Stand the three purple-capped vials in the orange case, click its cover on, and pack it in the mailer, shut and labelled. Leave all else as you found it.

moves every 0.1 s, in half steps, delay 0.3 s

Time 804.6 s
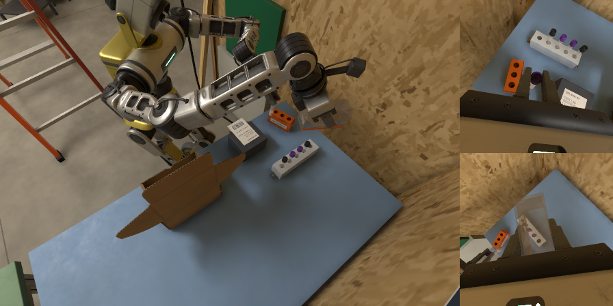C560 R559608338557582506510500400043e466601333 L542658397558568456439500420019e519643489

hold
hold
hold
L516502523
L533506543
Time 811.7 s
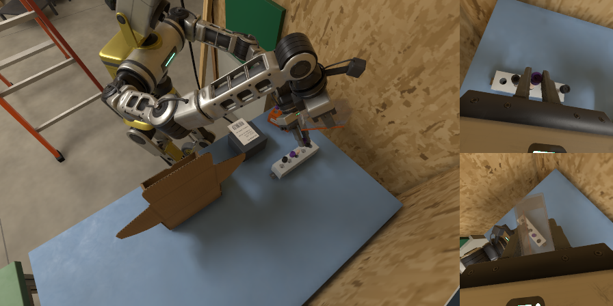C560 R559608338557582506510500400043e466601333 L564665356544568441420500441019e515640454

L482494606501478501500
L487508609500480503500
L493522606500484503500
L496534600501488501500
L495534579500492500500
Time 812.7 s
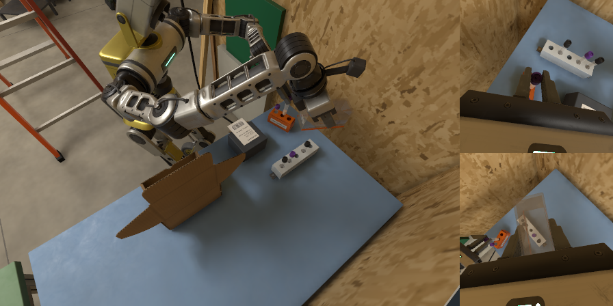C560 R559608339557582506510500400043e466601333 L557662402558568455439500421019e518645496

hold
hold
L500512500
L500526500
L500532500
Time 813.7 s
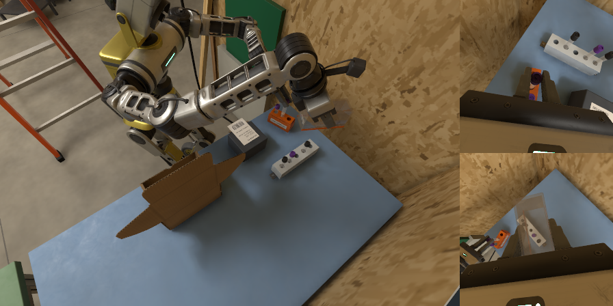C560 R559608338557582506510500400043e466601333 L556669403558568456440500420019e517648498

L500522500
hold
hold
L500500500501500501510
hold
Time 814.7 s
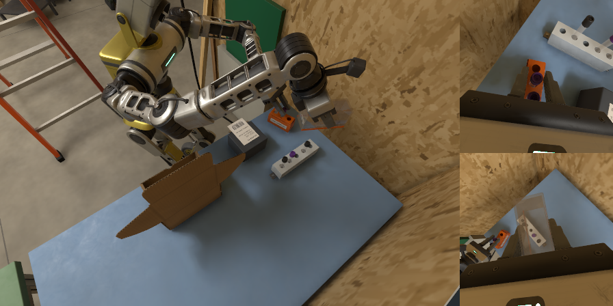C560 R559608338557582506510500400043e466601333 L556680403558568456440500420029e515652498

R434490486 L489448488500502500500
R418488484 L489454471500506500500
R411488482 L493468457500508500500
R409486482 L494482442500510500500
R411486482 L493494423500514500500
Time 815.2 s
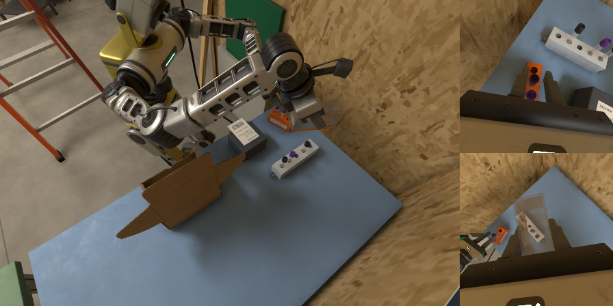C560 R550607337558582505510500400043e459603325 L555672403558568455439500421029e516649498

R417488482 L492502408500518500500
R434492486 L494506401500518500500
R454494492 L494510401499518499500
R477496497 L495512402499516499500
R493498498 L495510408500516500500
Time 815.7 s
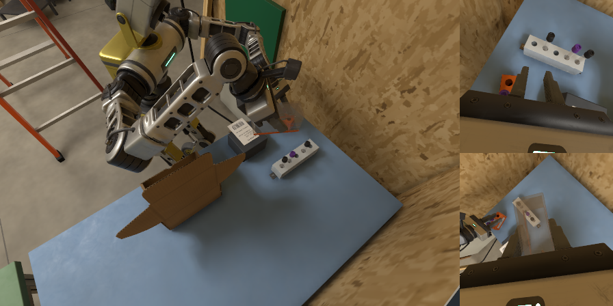C560 R526604332558581506510500400043e442606312 L553668385552569449430500428029e519647483

L495506425500514500500
L497504448499510499500
L498502474
L499500493
hold
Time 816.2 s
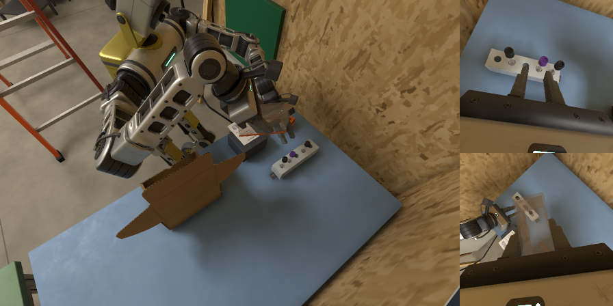C560 R520603330557582506510500400043e438606310 L552671360544569442420500440029e516646462

hold
L509510492
L516522482
L518530475
L519530474
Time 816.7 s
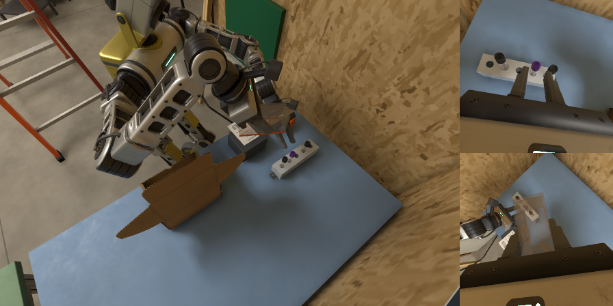C560 R520603330557582506510500400043e438606310 L551671356543568441419500441029e516646459

L518526478
L513522482
L507512490
L503504497
hold
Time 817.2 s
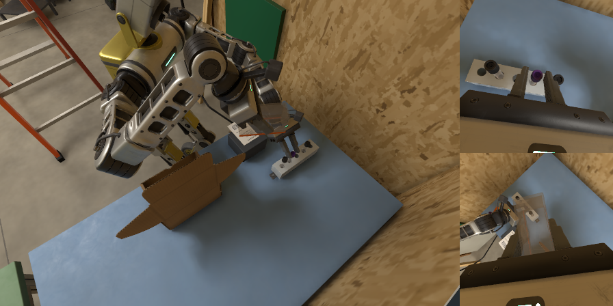C560 R520603330557582506510500400043e438606310 L556678350543568441419500441029e513647452

L500500500500500500471
hold
hold
hold
hold
hold
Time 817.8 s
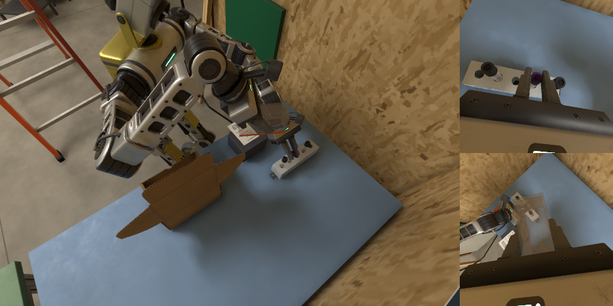C560 R520603330557582506510500400043e438606310 L557679349543568441419500441019e512648450

L499472499
L499442499
L500420503
L501416510
L506432530
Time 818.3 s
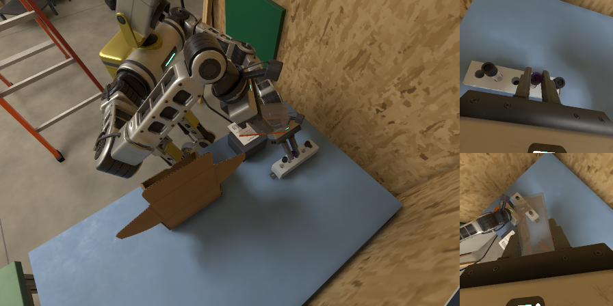C560 R520603330557582506510500400043e438607310 L557677349543568441419500441019e512647450

L510456554
L515478580500496500500
L514496599500490500500
L511510608501484501500
L510516609501478501500
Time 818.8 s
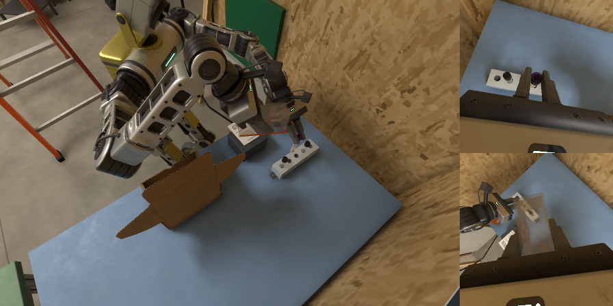C560 R520603330557582506510500400043e438607310 L558659356543568441419500441019e516638456

L510520609500474500500e505510589
L510520606500474500500
L509516588501478501500
L507512562501482501500
R500500500 L503508533
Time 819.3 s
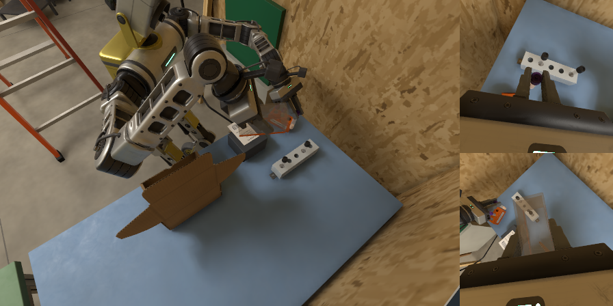C560 R520603330557582506510500400043e438607310 L561660384553568449430500429019e520642481

L501504510
hold
hold
hold
L500512500
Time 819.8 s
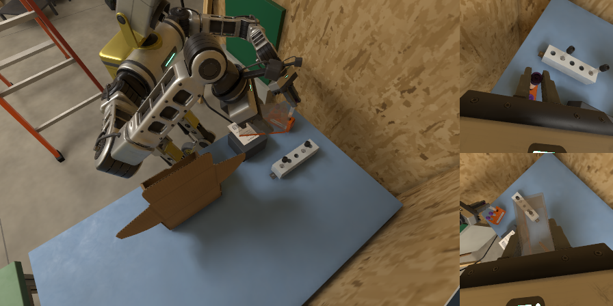C560 R520603331557582506510500400043e438606310 L563663398558568456439500420019e519643492

L500526500
L501534501
L501534501
L500542500
L500550500
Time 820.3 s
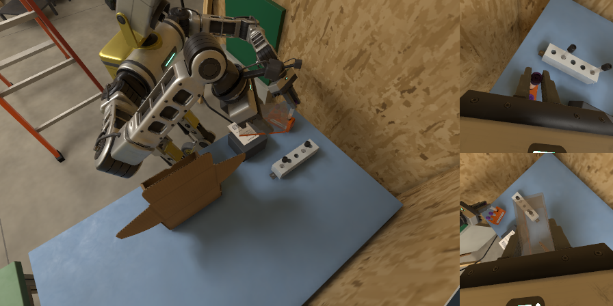C560 R520603331557582506510500400043e438606310 L563666398558568456439500421019e519645492

L500548500
L500538500
L500522500
hold
hold
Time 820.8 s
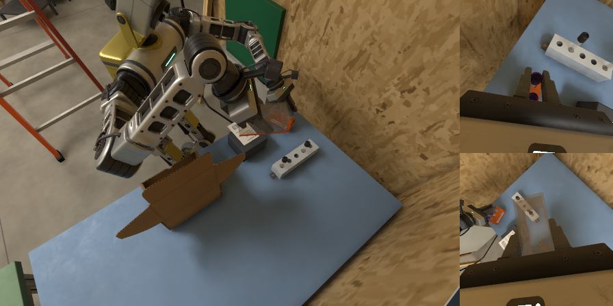C560 R520603331557582506510500400043e438606310 L563677398558568456439500420019e517651493

hold
L500500500500500500510
hold
hold
hold
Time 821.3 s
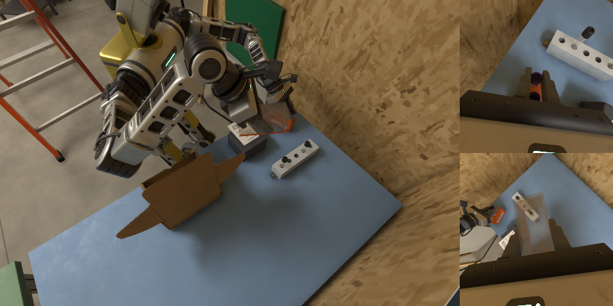C560 R520603331557582506510500400043e438606310 L563680398558568456439500420019e517652493

R504508510500504500500 L497486503
R512520527500514500500 L493462507
R523536547500522500500 L491446520
R528550564500530500500 L492444538
R528560570500534500500 L494456561
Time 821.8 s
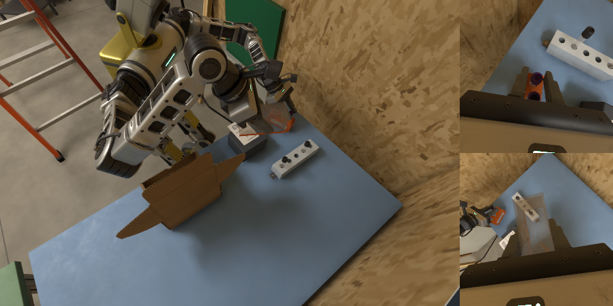C560 R520604331557582505509500400043e438607310 L563679399558568456439500420029e517652493

R526562571500536500500 L497468581
R524564569500536500500e546492528 L498480593e472482587
R521568566500536500500e549492534 L500490599e464482592
R517574564500534500500 L502494603
R514578561501534501500 L502500603
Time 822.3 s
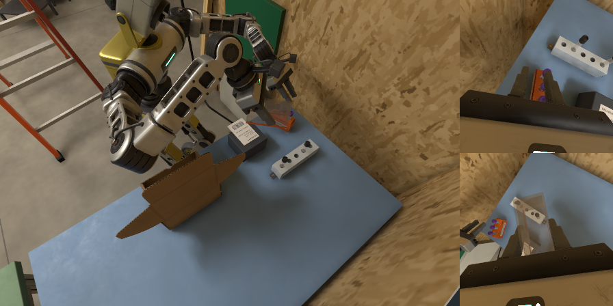C560 R527617348556582489480500402043e446607314 L561666411559568456439501420029e515646505

R511582558503532500500 L502500603
R507588551501530499500 L502500603
R506592541500524500500 L500500591
R506594533500516500500 L501498568
R508584523500508500500 L502498542
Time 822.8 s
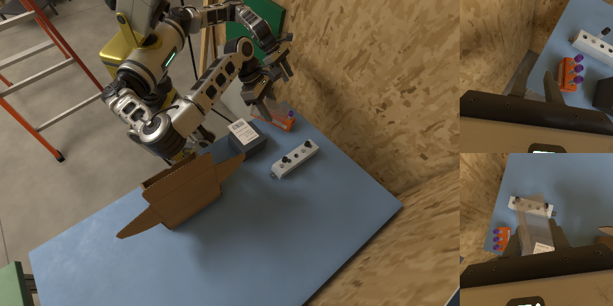C560 R532638365550582472450500413043e461608324 L561665440558568456439500420029e502642529

R510566513 L501498518
R507540504
R501518501501498501500
hold
hold
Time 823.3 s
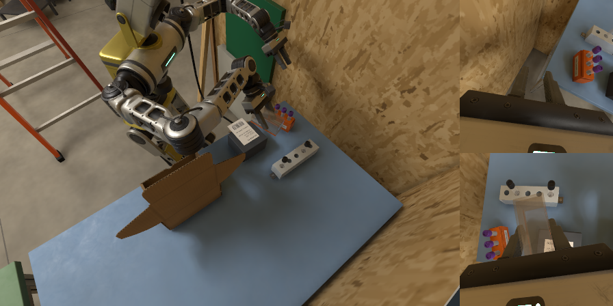C560 R534661373546582465439500421043e470617331 L561664456558568456439500421029e491638540

hold
hold
R515500519500500497500
R530500540503500494500
R541500558504500493500
R545498562504500490500e533498555
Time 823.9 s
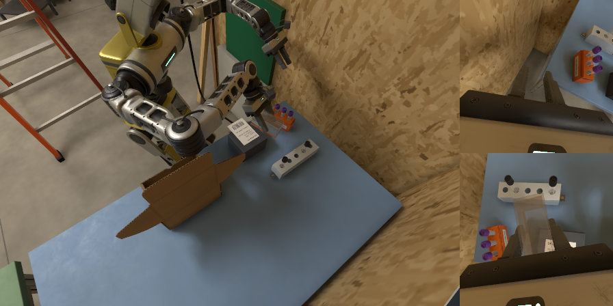C560 R534663373546582466440500420043e470618331 L561664456558568456439500420029e491638540

R546500566504500490500e531498559
R548500568506500492500
R546500566506500492500
R545500562503498492500
R534506548503498494500 L500500500
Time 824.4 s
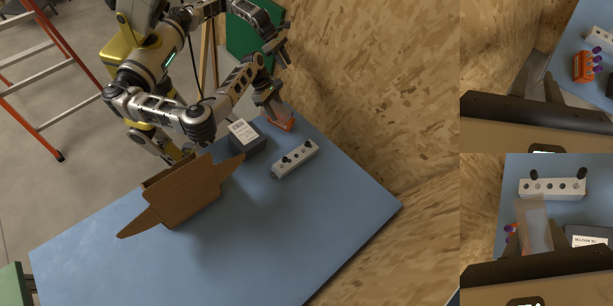C560 R545663388551580468440507420043e478618344 L561664455558568456439500420029e491638540

R522516532503500494500
R511524514
R503530503
R499542499501500499500
R497552500503500497500
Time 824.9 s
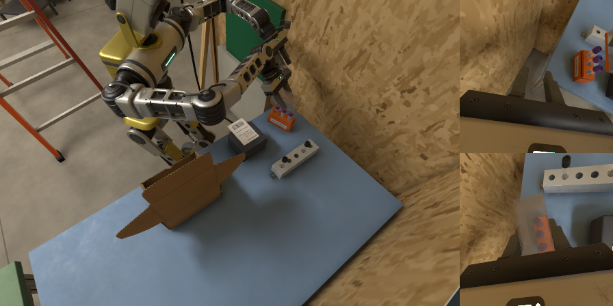C560 R555665402556578471440513421043e484621358 L561664456558568456439500420029e491638540

R497552500503498497500
R499546499503500497500
R499534499
R500520500
R501508499
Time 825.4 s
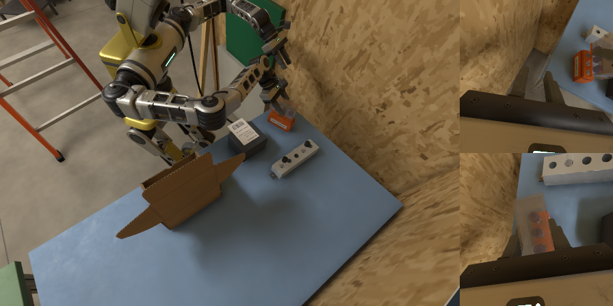C560 R555677402558577473441516421043e484627357 L561665455558568456439500420029e491638540

R504502496
R506500494
R506500497
R507500502501500501500
R507502504503500503500
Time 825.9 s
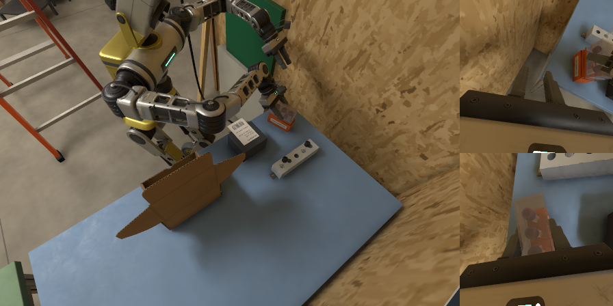C560 R556682402558577473441517421043e484630357 L561664456558568456439500420029e491638540

R506504506501500507500
R504506504497500511500
R504508504487500515500
R504510504480500519500
R503512506485500514500
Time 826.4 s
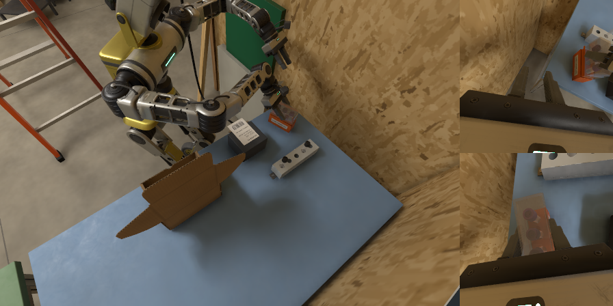C560 R557682402555579474440516421043e485630358 L561664455558568456439500420029e491638540

R501514501494500506500
R500520500
R499526499
R499526499
hold
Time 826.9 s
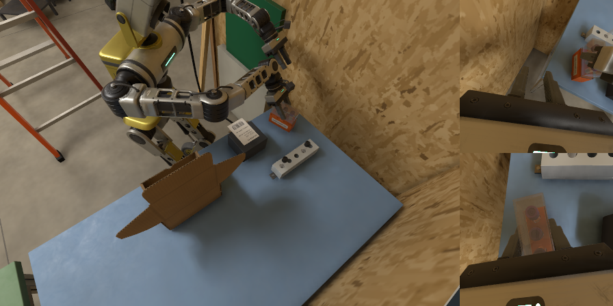C560 R558684403546581465439500421043e486631368 L561664456558568456439500420029e491638540

R500526500
hold
R500522500
R500502500
R500474500
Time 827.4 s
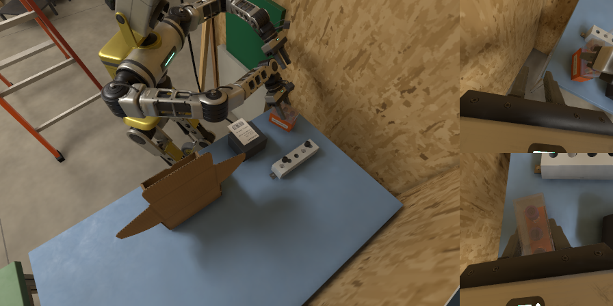C560 R558685403546581465439500420043e486631368 L561664456558568456439501420029e491638540

R496442498500498500500
R490418496
R478418491500496500500
R466424488501492501500
R462440486500490500500
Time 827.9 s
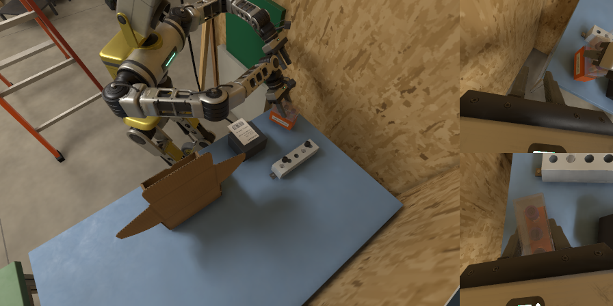C560 R558679403546582465440500420043e486628367 L561665456558568456439500420029e491639540

R461454488500490500500
R449456485500488500500
R435450479500486500500
R426448474500484500500
R426450477500484500500e463468438
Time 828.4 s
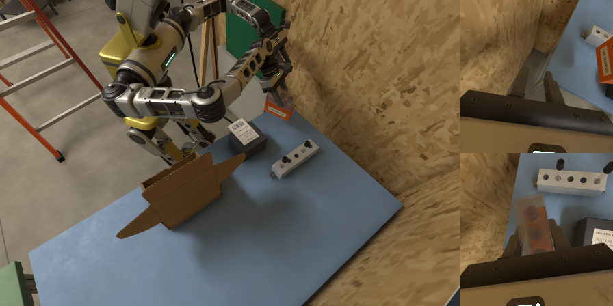C560 R549661400548582469446500416043e483618357 L561664455558568456439500420029e491638540

R440460480499486501500e469472453
R457472486499490501500
R479486492
R494494497
R500498500
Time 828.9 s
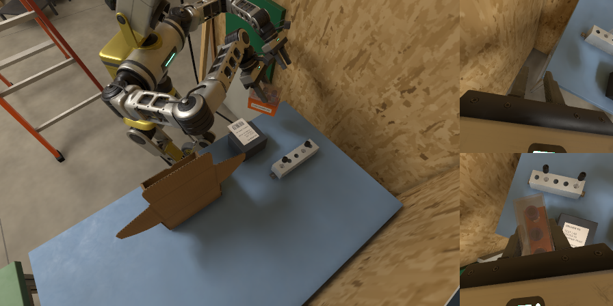C560 R531648394553581476459500409043e475610341 L561664455558568456439500421029e491638540

hold
hold
B498500499
B496500498
hold
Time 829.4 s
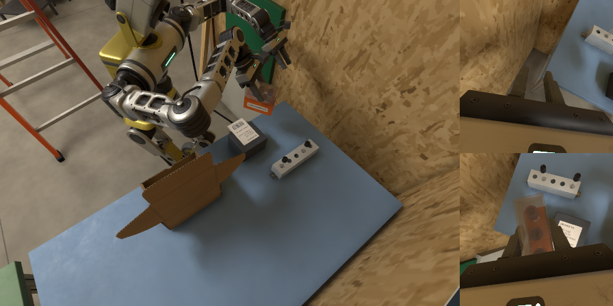C560 R529646393553582477460499408043e473609339 L561665456558568456439500420029e491638540

B498500499
hold
hold
B499500500
hold
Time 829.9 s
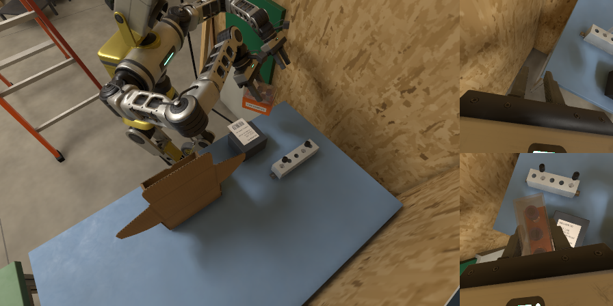C560 R527646393553582476460499408043e472609339 L560664455558568456439500421029e491638540

B498500499
hold
B497500498
B497500498
B497500498
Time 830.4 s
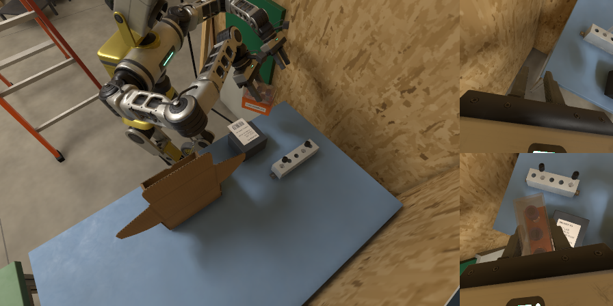C560 R527646393553582476460499408043e471609339 L560664455558568456439500421029e490638540

B497500499
B496500499
B496500498
B496500497
B495500498
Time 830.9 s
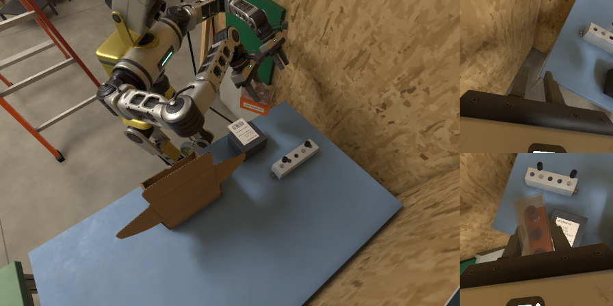C560 R525646393553582476459499409043e469609340 L558665455558568455438500421029e490638540

B495500498
B495500498
B495500497
B495500497
B495500498
